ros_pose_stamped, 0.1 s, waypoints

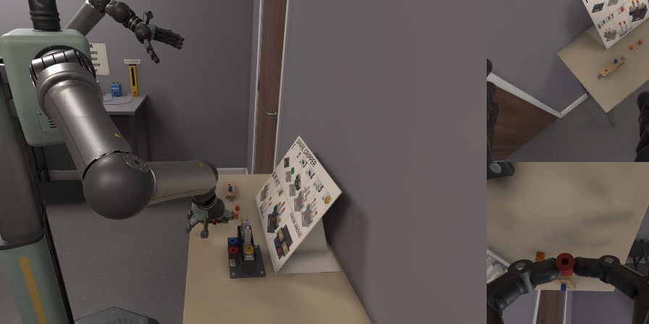R 412 -241 65, 34 43 -84, -86 49 -10, 10, tips 0 -16 128, 23 84 142, 0 11 130, -23 83 142. L 449 308 527, 61 -56 -57, -79 -48 -38, 126, tips 0 76 145, 23 -74 147, 0 -74 147, -23 -74 147. Camera 77 -1025 657, 44 80 -41, 88 -47 3
right_pose: {position: {x: 0.4119, y: -0.2407, z: 0.0646}, orientation: {x: -0.494, y: 0.821, z: 0.100, w: 0.268}}
right_gripper: {position: 0.0096}
right_thumb: {thumb_x: 0.0000, thumb_y: -0.0161, thumb_z: 0.1285}
right_index: {index_x: 0.0230, index_y: 0.0836, index_z: 0.1424}
right_middle: {middle_x: 0.0000, middle_y: 0.0111, middle_z: 0.1305}
right_ring: {ring_x: -0.0230, ring_y: 0.0831, ring_z: 0.1424}
left_pose: {position: {x: 0.4488, y: 0.3076, z: 0.5270}, orientation: {x: 0.726, y: -0.505, z: 0.462, w: 0.061}}
left_gripper: {position: 0.1261}
left_thumb: {thumb_x: 0.0000, thumb_y: 0.0758, thumb_z: 0.1449}
left_index: {index_x: 0.0230, index_y: -0.0741, index_z: 0.1465}
left_middle: {middle_x: 0.0000, middle_y: -0.0741, middle_z: 0.1465}
left_ring: {ring_x: -0.0230, ring_y: -0.0741, ring_z: 0.1465}

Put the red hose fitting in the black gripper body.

right_pose: {position: {x: 0.4095, y: -0.2632, z: 0.0743}, orientation: {x: -0.585, y: 0.772, z: -0.011, w: 0.249}}
right_gripper: {position: 0.0000}
right_thumb: {thumb_x: 0.0000, thumb_y: -0.0133, thumb_z: 0.1272}
right_index: {index_x: 0.0230, index_y: 0.0837, index_z: 0.1423}
right_middle: {middle_x: 0.0000, middle_y: 0.0065, middle_z: 0.1283}
right_ring: {ring_x: -0.0230, ring_y: 0.0837, ring_z: 0.1423}
left_pose: {position: {x: 0.4481, y: 0.3084, z: 0.5277}, orientation: {x: 0.727, y: -0.504, z: 0.463, w: 0.061}}
